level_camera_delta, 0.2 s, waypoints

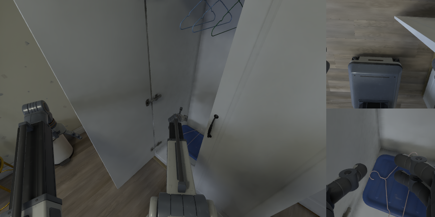R 148 800 830, 30 59 75, 93 1 -38, 34, tips 0 -26 146, 12 25 147, -12 25 146. L -500 611 418, 0 100 0, 68 0 73, 126, tips 0 75 145, 12 -74 147, -12 -74 147. Camera 1437, 0 65 76, 100 0 0

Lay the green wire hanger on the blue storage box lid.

R500480497500500500489t500506500i500495500m500495500 L500500500
